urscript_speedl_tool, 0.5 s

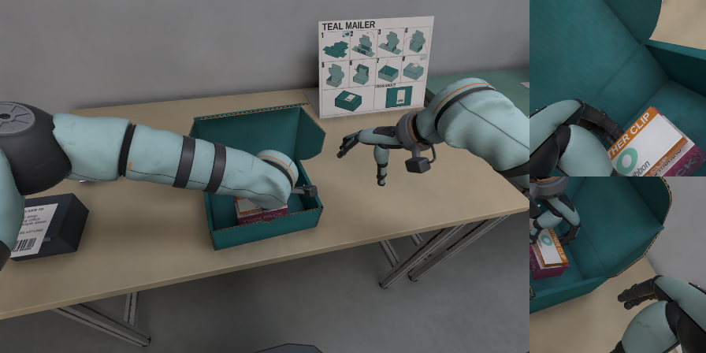R 206 364 351, 0 100 0, -62 0 79, 81, tips 13 -11 103, 18 89 104, 3 90 105. L 2 465 344, 0 100 0, 25 0 -97, 44, tips 13 -6 105, 17 -62 106, 4 -63 104. Base. Head -13 42. Camera 526, 2 75 66, 100 -2 0

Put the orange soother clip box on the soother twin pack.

speedl(in_tool([0.000, 0.000, 0.000, 0.00, 0.00, 0.00]), a=5) # right
rq_move(0) # right
set_thumb([0.000, 0.000, 0.000]) # right
set_index([0.000, 0.000, 0.000]) # right
set_middle([0.000, 0.000, 0.000]) # right
speedl(in_tool([0.000, 0.000, 0.000, 0.00, 0.00, 0.00]), a=5) # left
rq_move(66) # left
set_thumb([0.000, 0.019, 0.000]) # left
set_index([0.000, -0.027, 0.000]) # left
set_middle([0.000, -0.022, 0.001]) # left
set_base([0.000, 0.000, 0.000])
set_head([0.00, 0.00])
